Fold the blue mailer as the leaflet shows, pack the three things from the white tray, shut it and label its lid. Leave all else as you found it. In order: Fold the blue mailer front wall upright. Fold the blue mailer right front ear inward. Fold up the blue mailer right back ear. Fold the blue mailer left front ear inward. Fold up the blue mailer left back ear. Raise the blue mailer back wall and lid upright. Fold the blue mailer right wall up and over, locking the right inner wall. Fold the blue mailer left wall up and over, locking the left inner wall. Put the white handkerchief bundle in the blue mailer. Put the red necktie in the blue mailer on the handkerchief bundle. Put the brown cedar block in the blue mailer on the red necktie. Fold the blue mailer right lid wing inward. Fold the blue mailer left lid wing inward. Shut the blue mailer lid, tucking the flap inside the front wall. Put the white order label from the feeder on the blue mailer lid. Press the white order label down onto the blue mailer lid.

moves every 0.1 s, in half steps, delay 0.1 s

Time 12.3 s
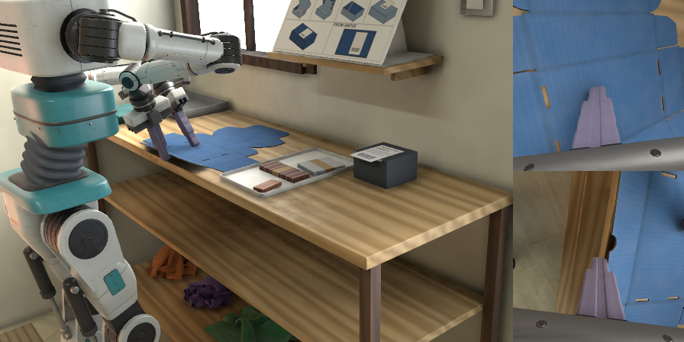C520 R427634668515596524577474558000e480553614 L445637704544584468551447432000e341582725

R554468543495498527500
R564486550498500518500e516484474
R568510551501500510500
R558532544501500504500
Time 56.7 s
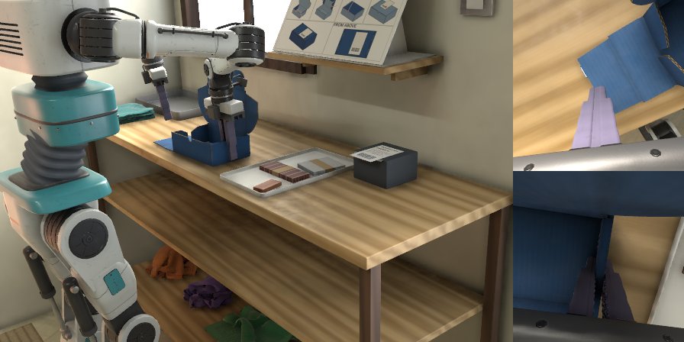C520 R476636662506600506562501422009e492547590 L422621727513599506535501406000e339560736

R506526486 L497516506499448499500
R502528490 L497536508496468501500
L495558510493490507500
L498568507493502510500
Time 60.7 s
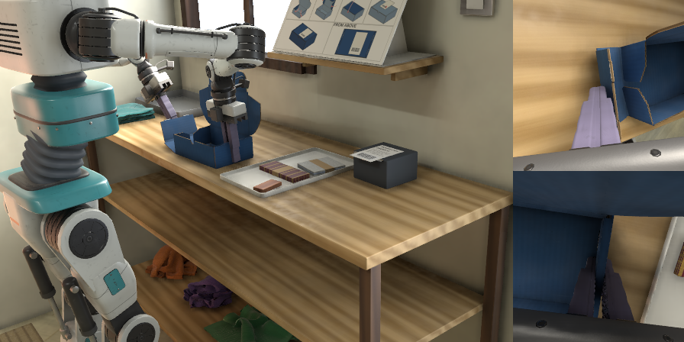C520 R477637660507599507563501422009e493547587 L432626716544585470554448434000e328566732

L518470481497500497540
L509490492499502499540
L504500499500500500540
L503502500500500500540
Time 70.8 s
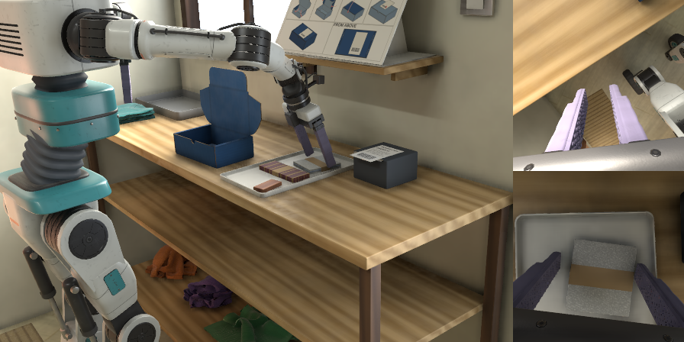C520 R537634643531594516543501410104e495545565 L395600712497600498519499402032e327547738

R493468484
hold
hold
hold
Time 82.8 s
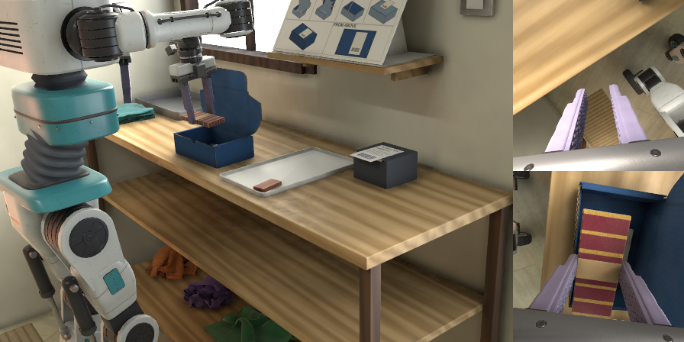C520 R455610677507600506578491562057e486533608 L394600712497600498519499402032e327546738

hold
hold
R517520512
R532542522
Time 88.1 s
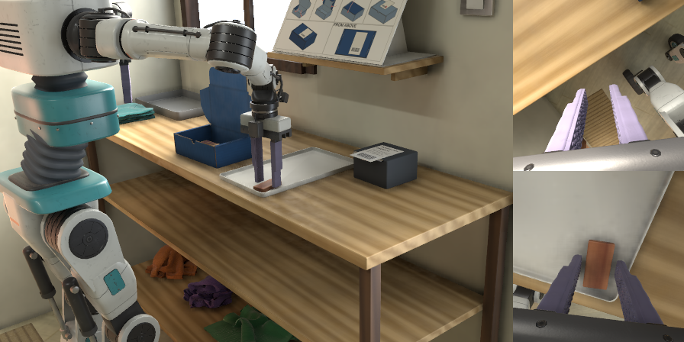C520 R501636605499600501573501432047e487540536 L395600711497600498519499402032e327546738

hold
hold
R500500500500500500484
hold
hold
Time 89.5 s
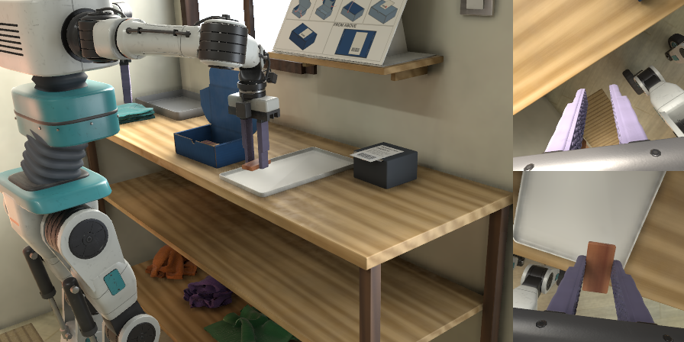C520 R493620603500600502573501432035e483537529 L395600711497600498519499402032e327546738

R446482612499506501500e556492609
R447490619501506501500e549492624
R449492617501506501500e536496628
R450492616503506500500e522496628
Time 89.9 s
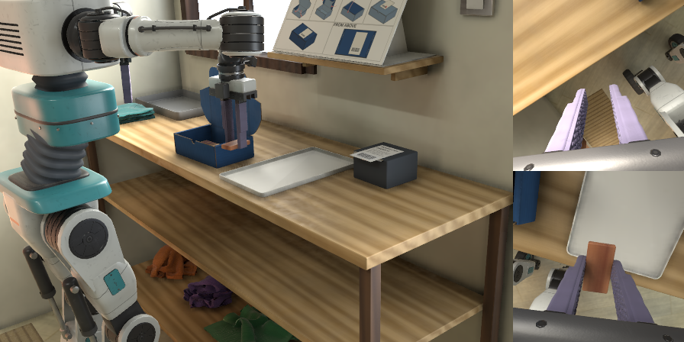C520 R480614624500600500570500428035e493535550 L395600712497600498519499402032e327546738

R450492619503506500500
R450490619503506500500
R450492616501506501500
R450492616500506500500e477500621
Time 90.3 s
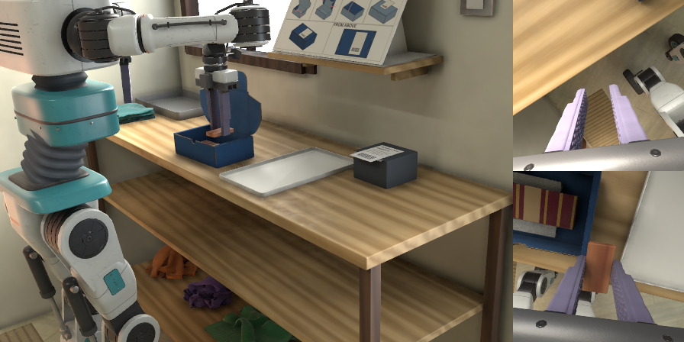C520 R469612650499600500566501425035e495535580 L395600712497600499519499402032e327546738

R450492616501506499500e464496619
R453492610e459498605
R471496569503502500500e471500563
R491498522
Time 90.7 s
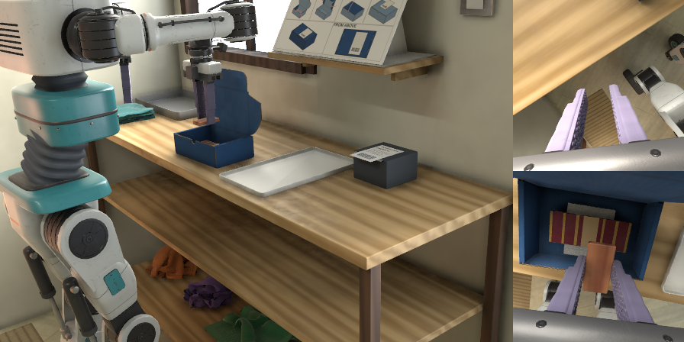C520 R457610674500600500563500422035e487535606 L395600712497600498519499402032e327546738

hold
hold
hold
hold
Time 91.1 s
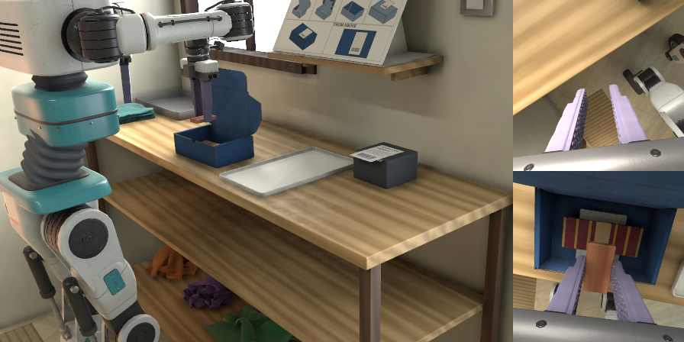C520 R456610677499600501563501422035e486535608 L395600711497600498519499402032e327546738

R517518512
R529538522
R526554519
R518560513
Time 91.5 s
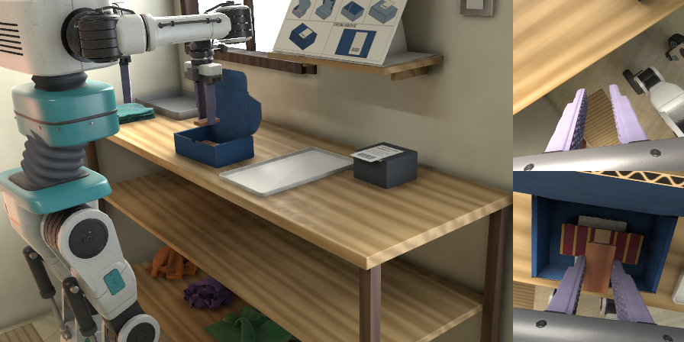C520 R459614680499600501563501422035e485537609 L395600711497600498519499402032e327546738

R508562506
R501558501
R500544500
R500530500501500499512
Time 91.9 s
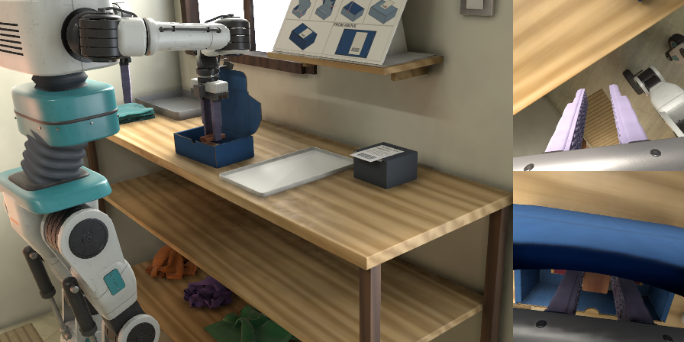C520 R461627681499600501563501422035e484545611 L395600712497600498519499402032e327546738

R500514500
R500504500500500500500
hold
hold
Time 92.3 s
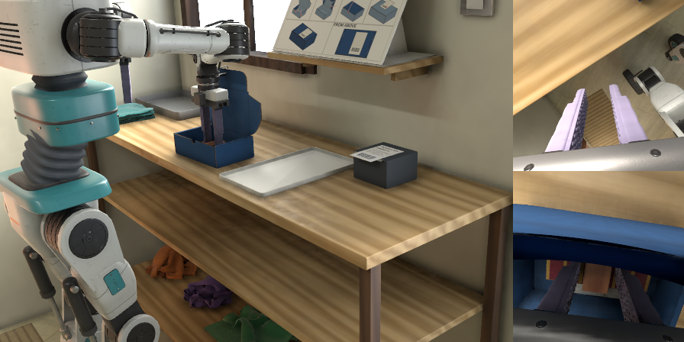C520 R461631681500600501563501422047e484547611 L395600711497600498519499402032e327546738

hold
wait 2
R500456500e506470497 L534508492496524493540
R497414497500500500540e510450493 L571518485493548484540
R484402480500500500540e516446479 L585522483495556480540
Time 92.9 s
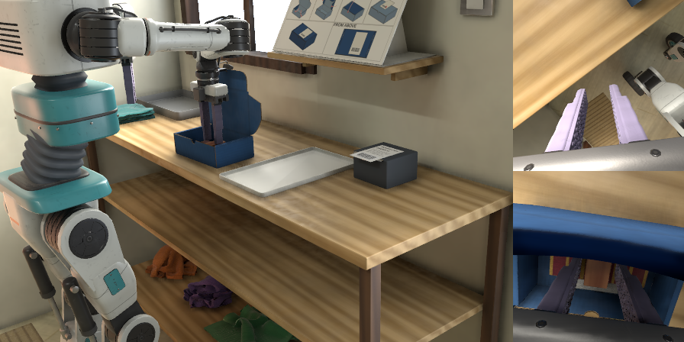C520 R461625682500600501563501422047e484544611 L400602710501600496507496400036e328547738

R469414458500496500540e519452471 L583522483494556479540
R473438445503474500540 L583520483494554479522
R486464442507452502537 L583520483494554479500
R495478436510442502500 L583522483494556479500
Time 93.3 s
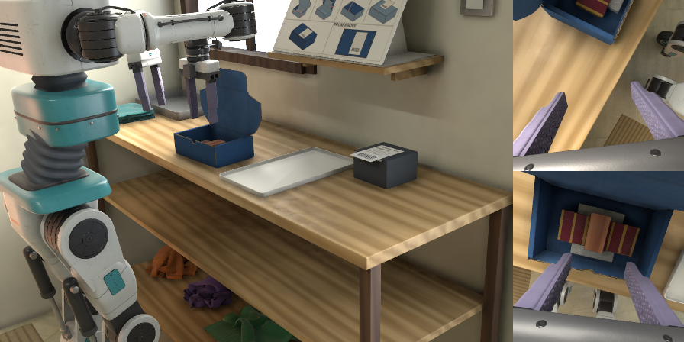C520 R456609672500600504573503431085e488534604 L418606707513598488464494407090e338551738

R499482432510442502500 L583522483494556479500
R506484437510442502500 L583520483494554479500
R514488442508442500500 L578518484495550480500
R527494450508442500500e509498422 L548512490498530486500
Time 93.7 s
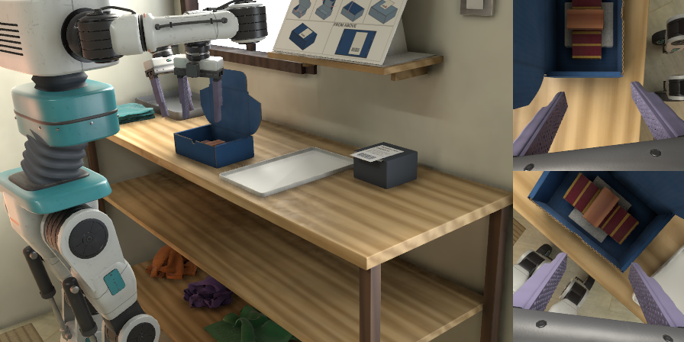C520 R457604658496599512595508470087e494533586 L436611703520595476429497430090e349557736

R538500459510442502500 L514504498500510494500
R550506466510442502500
R562510475510442499500
R573514484510442499500
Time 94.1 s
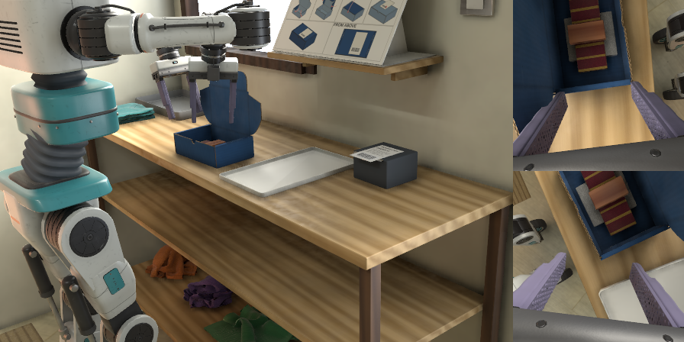C520 R467605650489598516599509514090e496535569 L440612702522594474423500437090e353558735

R581518487511440500500
R582520488511440500500
R578518490510446499500
R550510494506466497500
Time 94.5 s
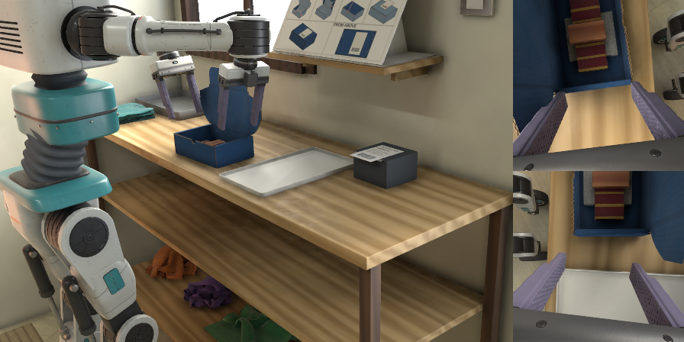C520 R484609647481597518583506555090e495538560 L440612702522594474423500437090e352558735

L500500500
R500500500
hold
R503500506 L503504500
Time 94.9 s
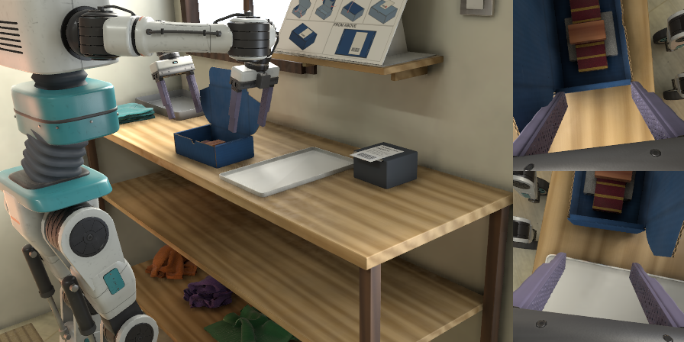C520 R488609647480596517577505563090e495539560 L440612702522594474423500437090e352558735

R519500532 L507530499
R531500556 L510558496
R510502546 L509558497
R478502521 L503542500
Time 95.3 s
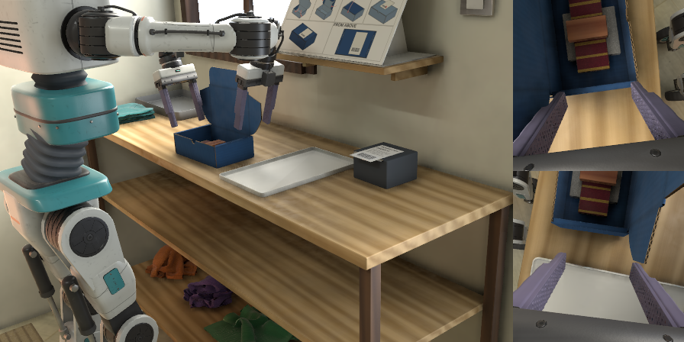C520 R492610654480596517577505563090e495540567 L442620702521594473423500437090e353560734

R460500496504500496500 L499534499
R457502486507502493500 L497534500
R452508493510504490500 L497536500
R446510507510504488500
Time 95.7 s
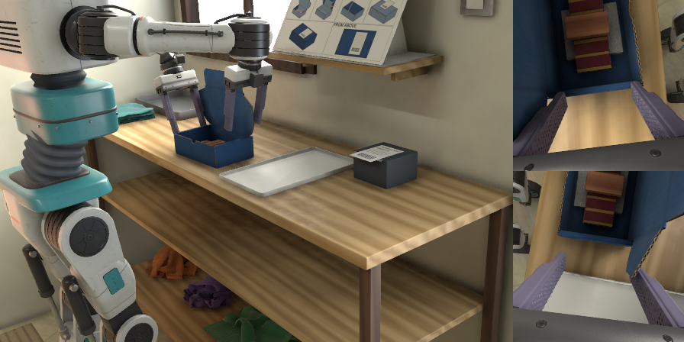C520 R484610653484597521578499562090e495540566 L442623702523593472422500437090e353563733

R443510518512504486500e500498497
R447510531512502486500
R461508543510502490500
R477506555509502492500
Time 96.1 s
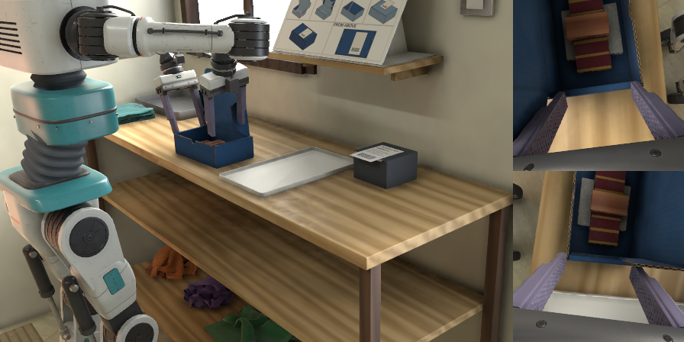C520 R472612657496596529579485559090e495540565 L442623702523593472422500437090e353563733

R498504557
R513502551
R521502540
R522502529
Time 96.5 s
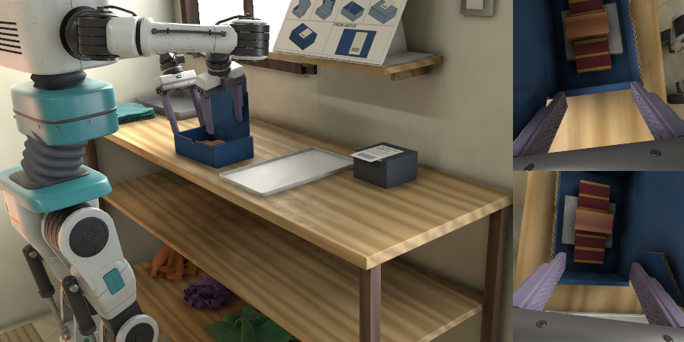C520 R472612668499595532580481557090e495542574 L442623702523593472422500437090e353563733

R516502517
hold
hold
hold
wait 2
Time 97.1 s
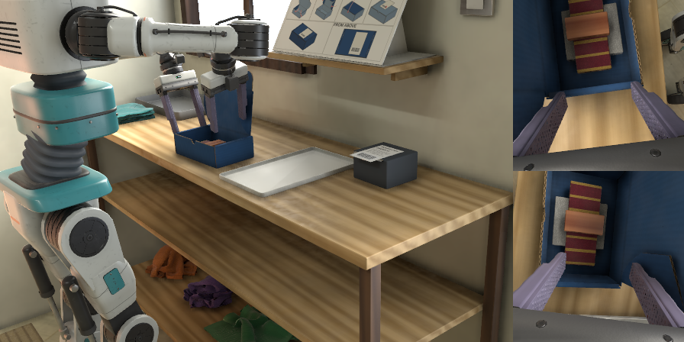C520 R475612671499595532580481558090e495542577 L442623702523593472422500437090e353563733

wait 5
R499502499
R481502474
R469502447500500503500
R491504435497496511500e499496441
R520508440492492521500e498494439 L496532501
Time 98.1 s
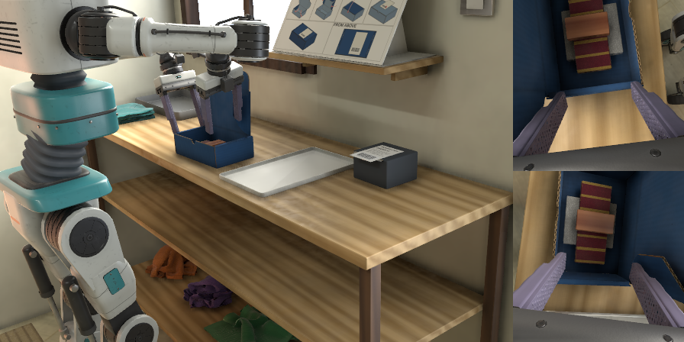C520 R471612665499595532580482558090e495542572 L442623702523593472422500437090e353563733

R536524466491492528500 L494504505
R537540495494492528500 L488474511
R522546509497496517500 L479450528
R507546510 L468444542503500500500
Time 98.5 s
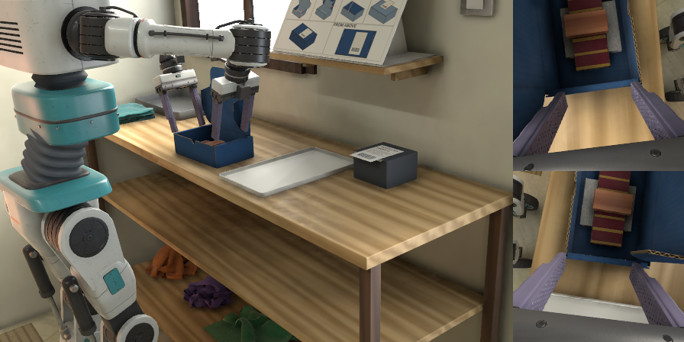C520 R477617657479594527578499563090e495544564 L441621703522594473423499437090e352562734

R500546506 L463452551505502509500
R501542501 L470460556509502516500
R502540496 L517478547507502513500
L557498531
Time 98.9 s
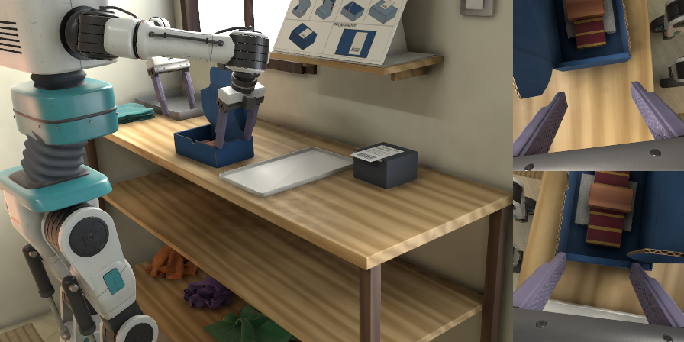C520 R477623659477593528578500563089e494547566 L434610713516596477422498437090e349555736

L549504503e547494491
L516504476e513494499
R502540496493500498500 L494504459502500496500e486504502
L490508449503500492500
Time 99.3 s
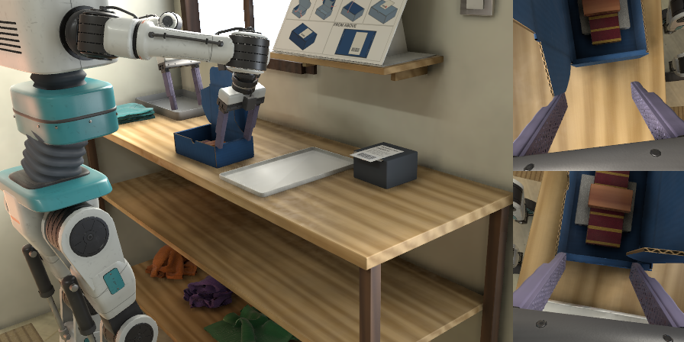C520 R477623659477593529578500563089e494547566 L440609716513597479423497436090e357553735

L496512438505502487500
L503516431508502485500
L512516434509500483500
L519514441508498485500
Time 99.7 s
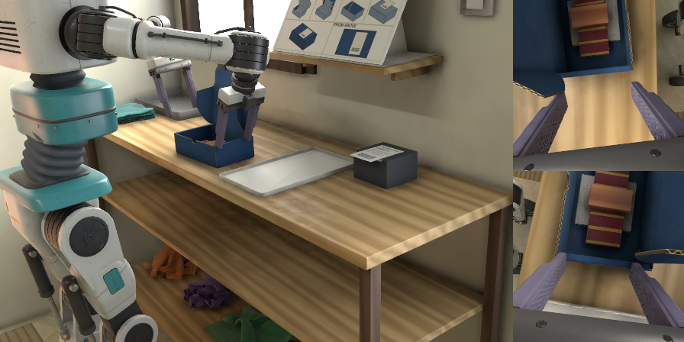C520 R477623659477593529578500562089e494547566 L438610705522597486425508434090e352555736

L534510451507498487500
L546508465507498490500
L554506485
L554502504
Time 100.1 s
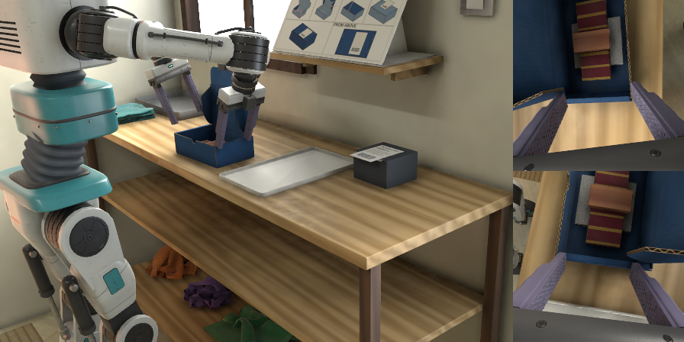C520 R477623659477593529578500562089e494547566 L444612695532595494428520434090e357559734

L545502515
L533504518
L519504512
hold
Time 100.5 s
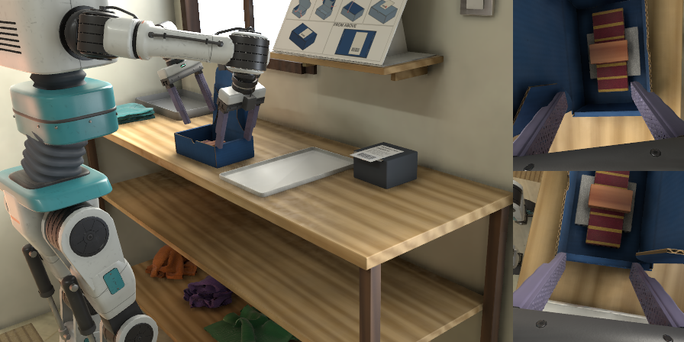C520 R477623659477593529578500562089e494547566 L453612696532595494428520434090e364559731

L505502506
hold
hold
hold
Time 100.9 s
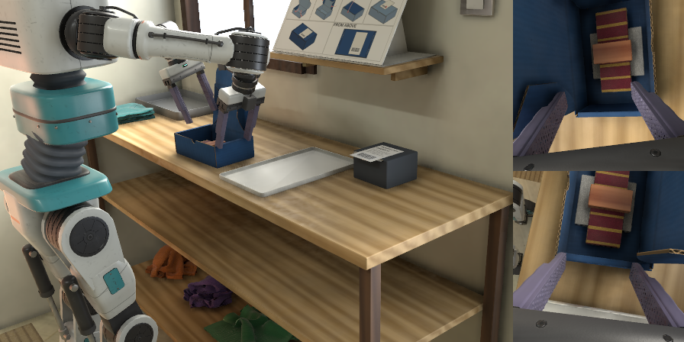C520 R477623659477593529578500562089e494547566 L453612696532595494428520434090e364559731

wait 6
L503504503
hold
hold
L499504501
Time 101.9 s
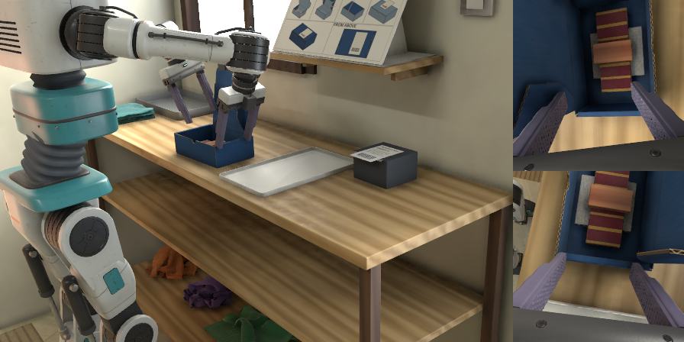C520 R477623659477593529578500562089e494547566 L453612696532594494428520434090e364559731

L476504489
L451502480
L442488491497502503500
L447468508496502504500
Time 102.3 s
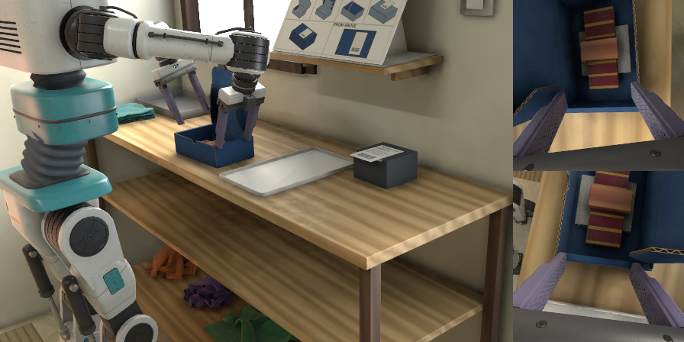C520 R477623659477593529578500562089e494547566 L446612694532594494428520434090e360559733

L467442520494502508500
L488422519494502508474e500454514
L514406509497502506500e531446507
L538398494503500503500e560446496
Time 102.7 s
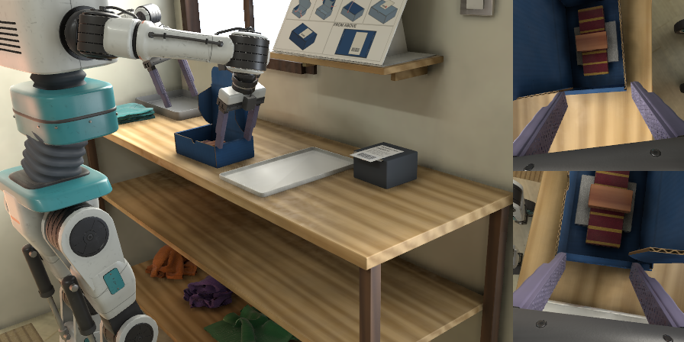C520 R477623659477593529578500562089e494547566 L439597697529595491426516434090e355553736

L561404478511498497500e588442480
L579416470517496495500
L593430473520496492500
L602440480519496491500
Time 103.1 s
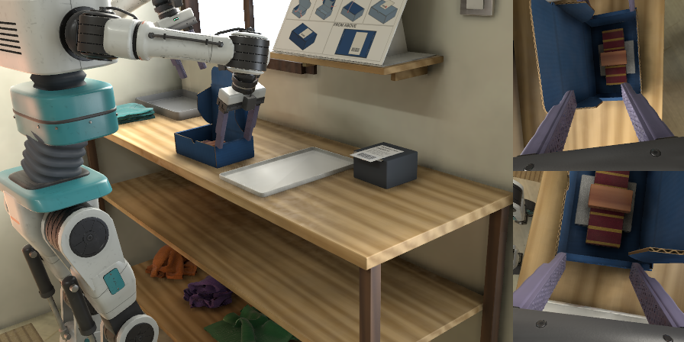C520 R477623659477593529578500562089e494548566 L453576691531595500428524435064e372540733

L603458499513496490500
L603478518506498492500
L591498541503500494500
L575510550
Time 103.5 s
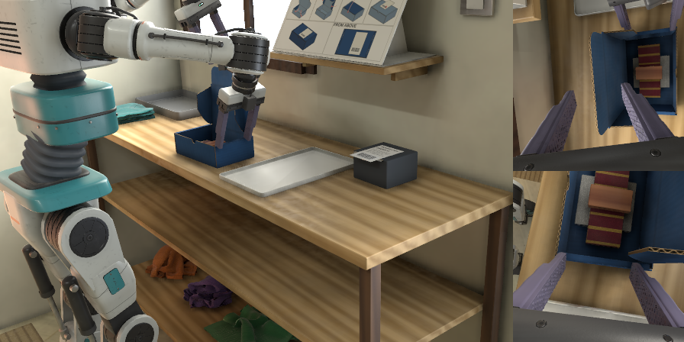C520 R477623659477593529578500562089e494548566 L474567692536593509431533436064e388531722

L546510537
L519508518
L505506509
hold
